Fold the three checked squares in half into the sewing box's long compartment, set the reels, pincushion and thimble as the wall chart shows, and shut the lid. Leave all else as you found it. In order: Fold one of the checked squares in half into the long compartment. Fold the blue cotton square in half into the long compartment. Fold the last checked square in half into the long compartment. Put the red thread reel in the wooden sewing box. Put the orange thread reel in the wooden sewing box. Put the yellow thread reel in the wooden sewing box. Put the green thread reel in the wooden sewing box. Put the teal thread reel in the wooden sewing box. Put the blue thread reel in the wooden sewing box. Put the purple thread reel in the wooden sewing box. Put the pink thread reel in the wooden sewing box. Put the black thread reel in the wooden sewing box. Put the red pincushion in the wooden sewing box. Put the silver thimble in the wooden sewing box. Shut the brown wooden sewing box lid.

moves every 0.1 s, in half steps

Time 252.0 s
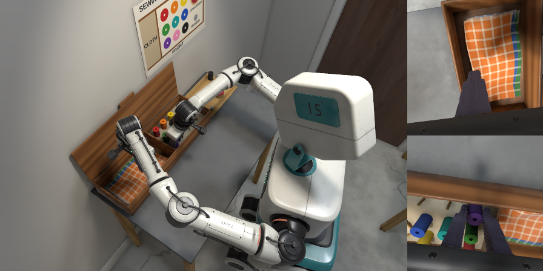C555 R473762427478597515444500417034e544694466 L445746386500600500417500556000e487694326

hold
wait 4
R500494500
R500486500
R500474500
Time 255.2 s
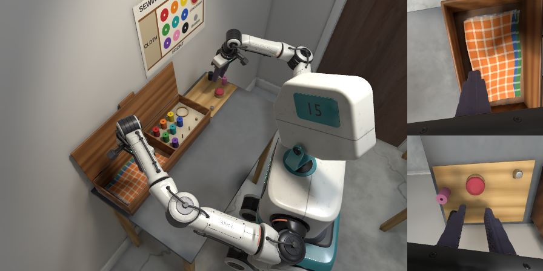C555 R522747513482597518428499431035e606703495 L445746386500600500417500556000e487694326

R533502559501504498500
R529504554501504498500
R527510550
R522520539502504501500
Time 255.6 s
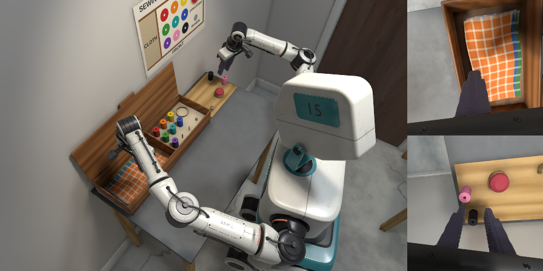C555 R528748524483597518426500433035e609705495 L445746386500600500417500556000e487694326

R516528530
R509532518
R506532509
R502528504
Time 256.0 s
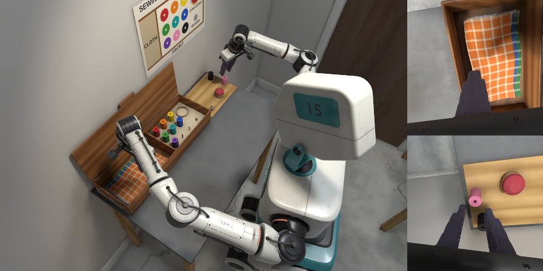C555 R531755530483597519425500434035e612707494 L445746386500600500417500556000e487694326

R499522502
R500518500
R500514500
hold
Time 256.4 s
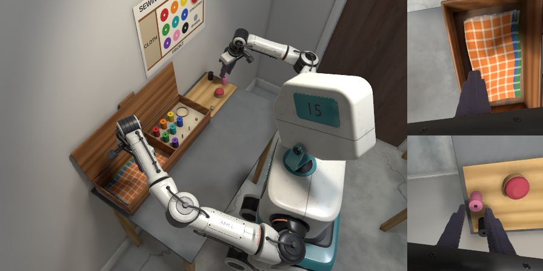C555 R531759530483597519425500434035e613708494 L445746386500600500417500556000e487694326

R500502500
hold
hold
R500506500
R500512500
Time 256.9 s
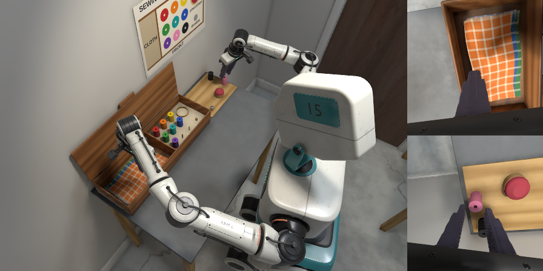C555 R531760530483597519425500434035e613709494 L445746386500600500417500556000e487694326

R500518500
R500522500
R500524500
R500524500
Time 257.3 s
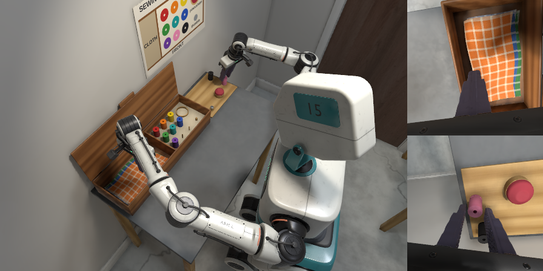C555 R531764530483597519425500434035e614709494 L445746386500600500417500556000e487694326

R500522500
R500518500
R500512500
R499510502
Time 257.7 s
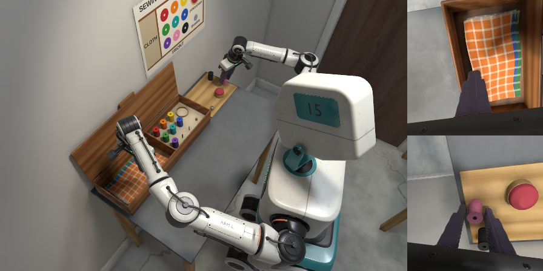C555 R531768530483597519425500434035e614710494 L445746386500600500417500556000e487694326

hold
R500502500
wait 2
R500500500500500500497
hold
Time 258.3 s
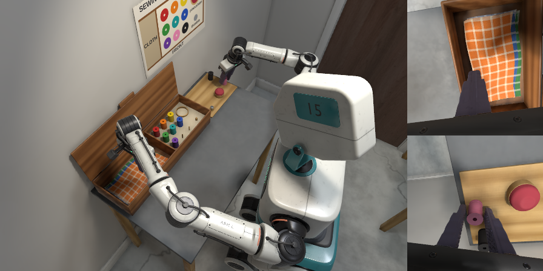C555 R531769530483597519425500434035e614710494 L445746386500600500417500556000e487694326

hold
hold
R500500500500500500497
hold
